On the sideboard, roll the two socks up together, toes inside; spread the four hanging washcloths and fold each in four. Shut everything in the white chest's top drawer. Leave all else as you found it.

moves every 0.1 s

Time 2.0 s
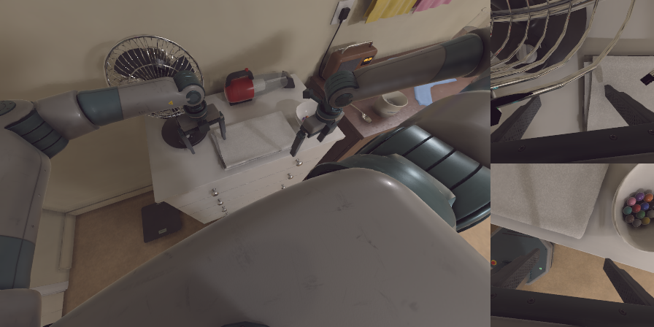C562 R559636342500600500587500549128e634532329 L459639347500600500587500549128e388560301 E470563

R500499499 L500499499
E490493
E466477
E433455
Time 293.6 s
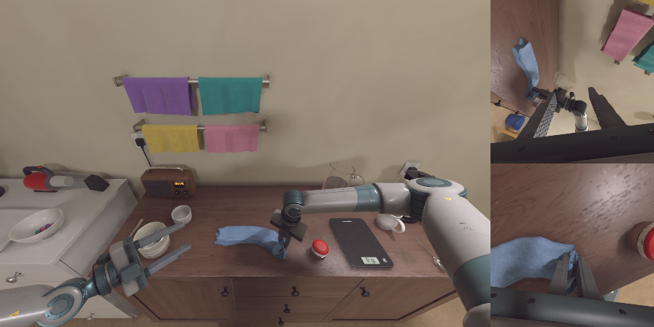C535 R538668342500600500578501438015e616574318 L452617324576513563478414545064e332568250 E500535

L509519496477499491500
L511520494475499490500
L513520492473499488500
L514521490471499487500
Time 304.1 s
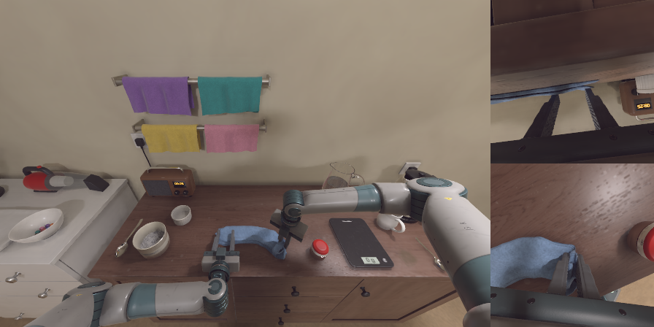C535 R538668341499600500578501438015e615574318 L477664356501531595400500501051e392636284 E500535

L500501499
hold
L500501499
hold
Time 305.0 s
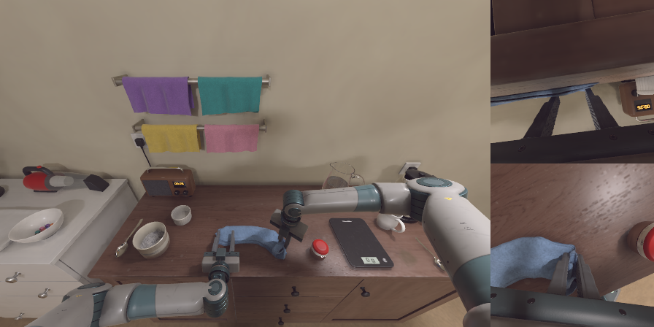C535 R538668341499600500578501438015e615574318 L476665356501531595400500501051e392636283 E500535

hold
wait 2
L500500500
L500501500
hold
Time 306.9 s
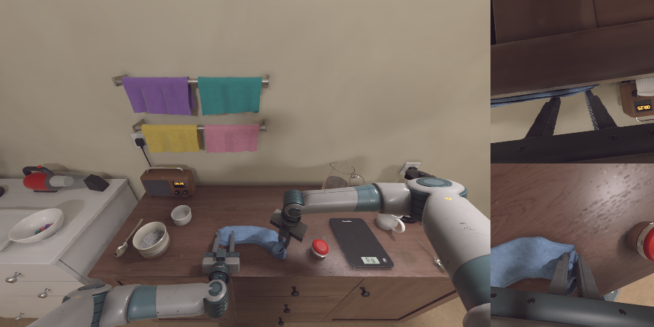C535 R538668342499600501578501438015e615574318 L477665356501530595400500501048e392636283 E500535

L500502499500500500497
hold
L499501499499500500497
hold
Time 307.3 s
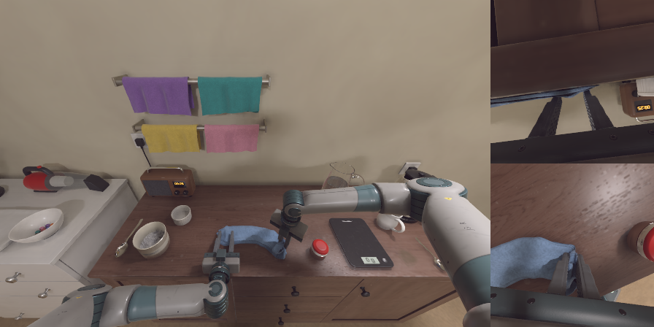C535 R538668342499600501578501438015e615574318 L477665356501530595400501501043e392636283 E500535

L499502500499500501497
hold
L499502499499500501497
hold
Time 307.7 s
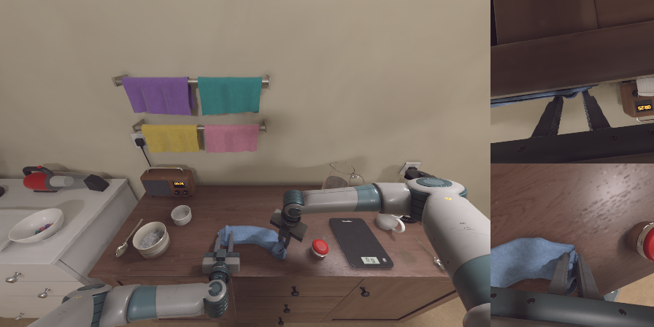C535 R538668342499600501578501438015e615574318 L477666356502530595400500502037e392636283 E500535

L499502499499500500497
hold
L498502500500500501497
hold
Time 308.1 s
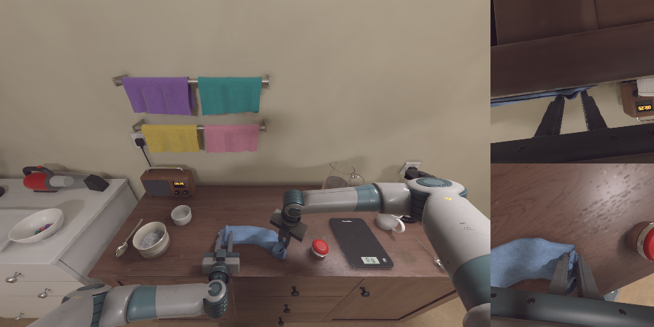C535 R538668342499600501578501438015e615574318 L477666356502530595400500502032e392636283 E500535

L498502499499499501497
hold
L499502499499500500497
hold
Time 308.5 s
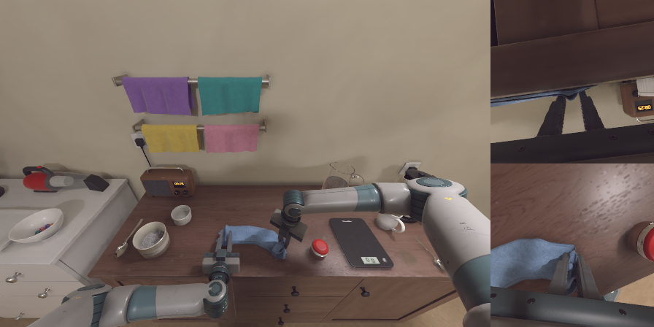C535 R538668342499600501578501438015e615574318 L477666356502530595400501502027e392636283 E500535

L498502500499500501497
hold
L498502500499499501497
hold
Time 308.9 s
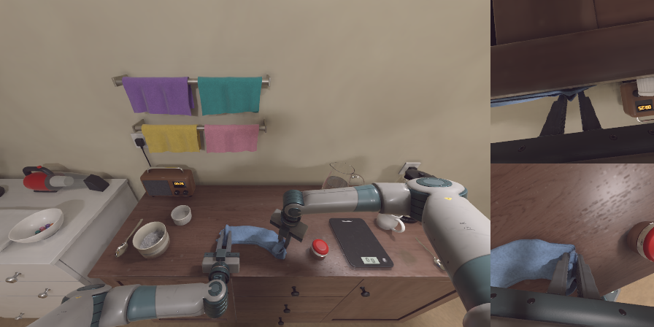C535 R538668342499600501578501438015e615574318 L477666356502530595400500502022e392636283 E500535

L498502499499499500497
hold
L499502499499500501497
hold
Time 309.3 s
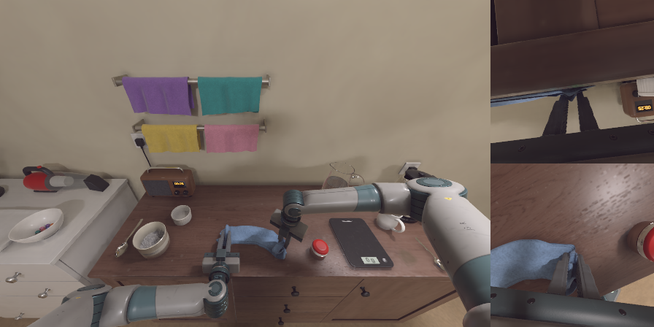C535 R538668342499600501578501438015e615574318 L477666356502530595400500502017e392636283 E500535

L498502500499500501497
hold
L498502500499499500497
hold
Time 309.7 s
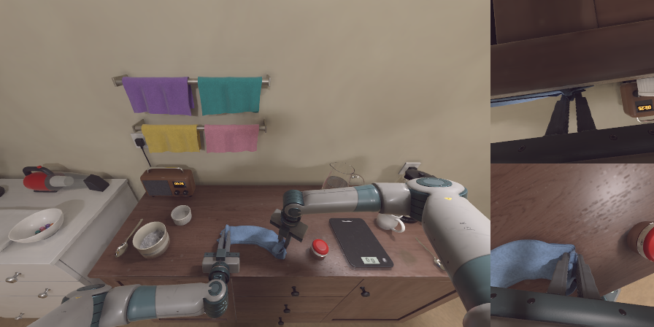C535 R538668342499600501578501438015e615574318 L477666356502530595400500502012e392636283 E500535

L498502499500499500497
L498502499500500501500
L499502499499500501497
hold
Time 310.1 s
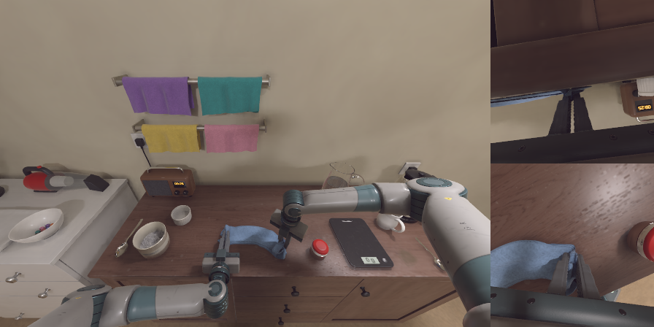C535 R538668342499600501578501438015e615574318 L477666356502530595400500502006e392637283 E500535

hold
hold
L500497499500501504497
L500494500500502509500
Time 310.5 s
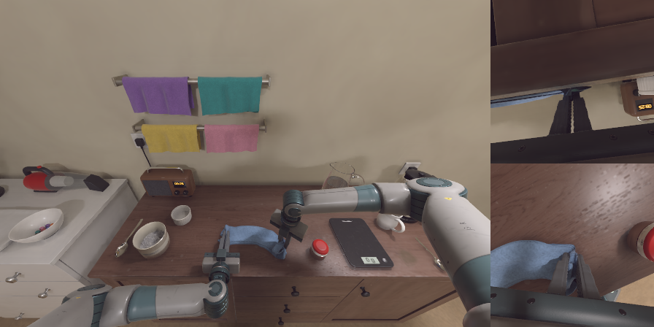C535 R538668342499600501578501438015e615574318 L477665356502530595400498502005e392636283 E500535

L501489500500503514500
L502485500500504517504
L503485499501505519500e504491517
L504487500501506520500e504490518
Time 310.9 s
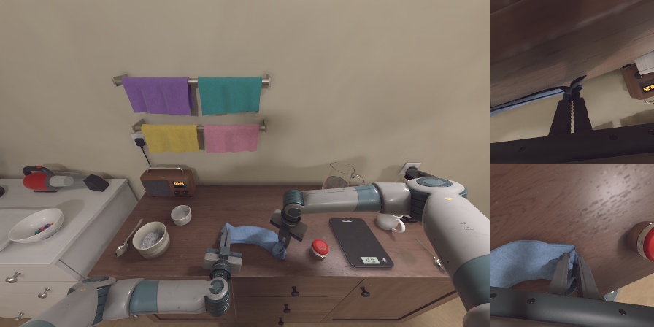C535 R538668341499600500579501438015e615574318 L478661356500530595403477508005e393634287 E500535

L504490500501506520500e504491517
L503492500501506520500e505492515
L503493499501506520500e505492514
L503494499501505520500e505492514
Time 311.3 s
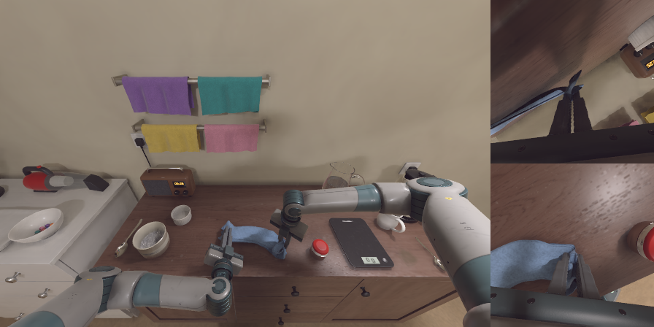C535 R538668341499600500579501438015e615574318 L479658356500528596413453514005e395631292 E500535

L504494499501505520500
L504494500501505520500e505497507
L504494500501506520500e504500502
L503494500501506520500e503500502
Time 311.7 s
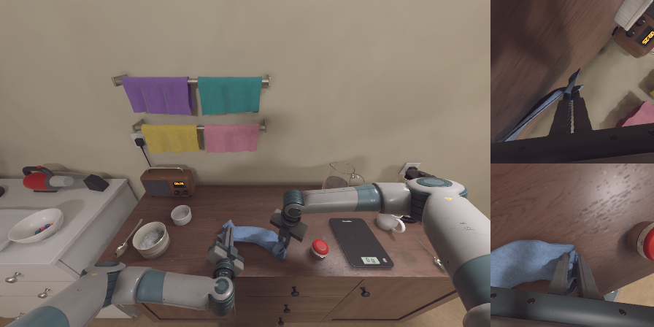C535 R538668341499600500579501438015e615574318 L481656356500527596428433519005e396630295 E500535

L503494499501506520500e503501501
L503494499501505520500e503502499
L503494499500504516500e503501500
L502496499500503512500
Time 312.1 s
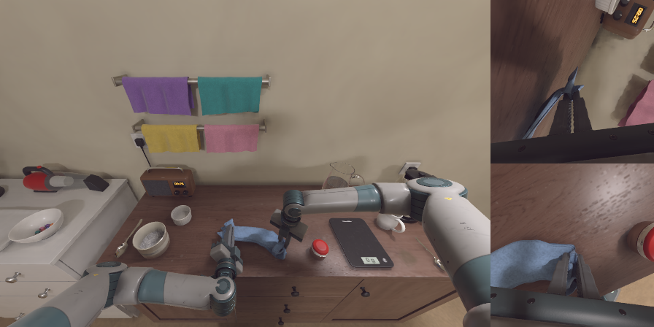C535 R538668341499600500578501438015e615574318 L482654356500526596447418522005e398631295 E500535

L501497500501502507500
hold
hold
hold
L500499499500501504500e500503496
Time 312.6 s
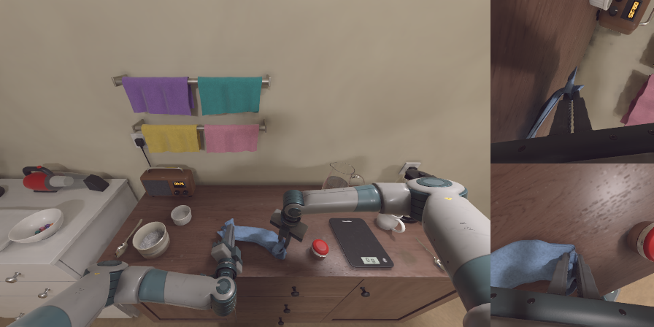C535 R538668341499600500579501438015e615574318 L482654356500525597450416522005e398630296 E500535

L501499499500502509500e500506493
L502499499500504514500
L502498499500505518500
L503498499500505520500e503498504
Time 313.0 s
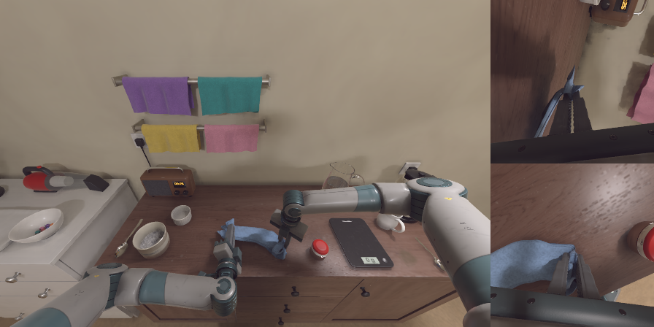C535 R538668341499600501579501438015e615574318 L483654356501525597464410524005e398631295 E500535

L503498500500505521500e504502500
L503498500500505521500
L502498499500506521500e502501500
L502498499501506521500e502502499
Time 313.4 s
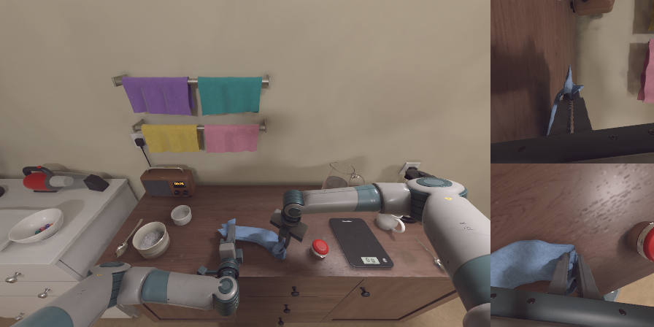C535 R538668341499600500579501438015e615574318 L484653356500525597491404525005e400631295 E500535

L502498499501506521500
L503498499501505521500e503501500
L503498500500505522500e504502499
L503498500500505522500
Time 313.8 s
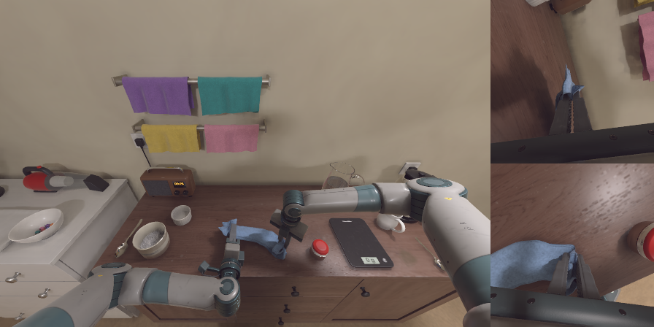C535 R538668341499600500579501438015e615574318 L485653356501525597518405524005e401632295 E500535

L503498499500505521500e503502500
L503498499500505521500e502503498
L502499499500505521500
L503499499500505521500e502501500
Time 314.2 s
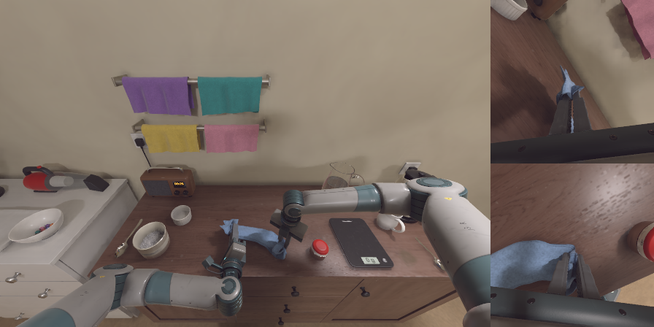C535 R538668341499600500579501438015e615574318 L487653356501525597544413522005e402633295 E500535

L503499499500505521500e503503499
L503499499500505521500
L503499499500505521500e502502500
L502499500500505521500e502502498
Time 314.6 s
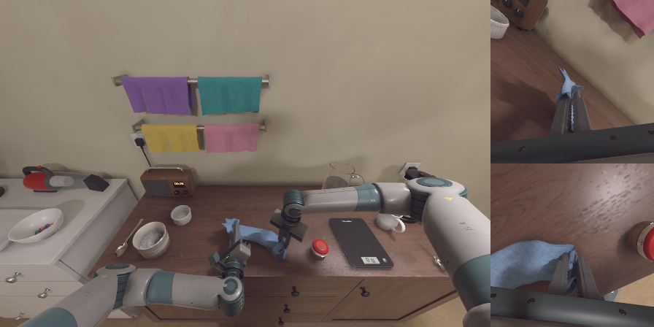C535 R538668341499600500579501438015e615574318 L488652356501524597567428518005e403633295 E500535

L502500500500505521500
L502499500500505521500e502501500
L503499500500505521500e503503499
L503499499500505521500
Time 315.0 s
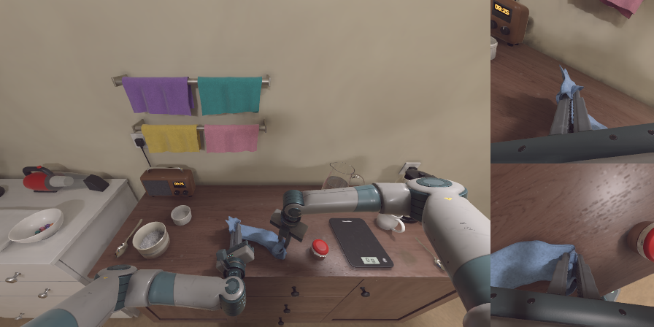C535 R538668341499600500579501438015e615574318 L489653356500525597584448513005e404634294 E500535

L503499499500506521500e503501500
L503499499500506521500e503502498
L502499499500505521500
L502499499501504517500e503501501
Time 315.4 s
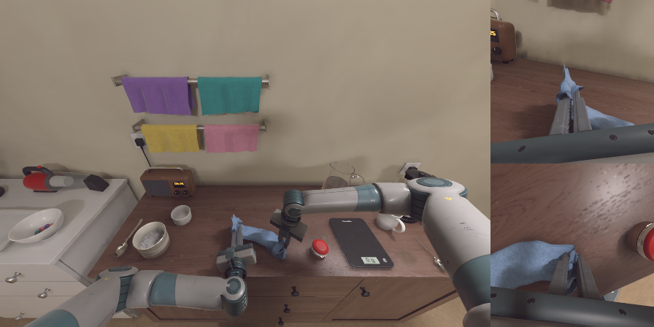C535 R538668341499600500579501438015e615574318 L490653356501525597596472506005e405635294 E500535

L502499500501503513500e502501499
L501499500500502507500
hold
L499499499500500501500
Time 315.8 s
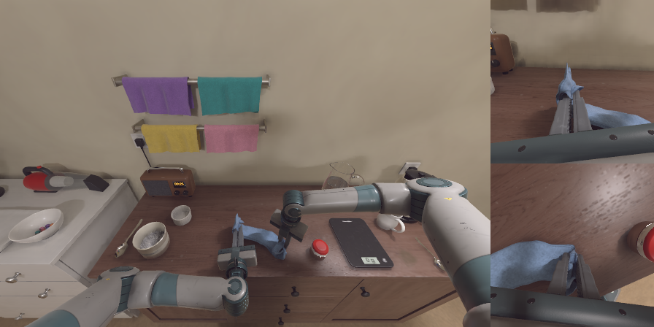C535 R538668341499600500579501438015e615574318 L491653356501524597599483503005e406635294 E500535

hold
hold
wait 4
L500499499500501504500
L501499499500502509500
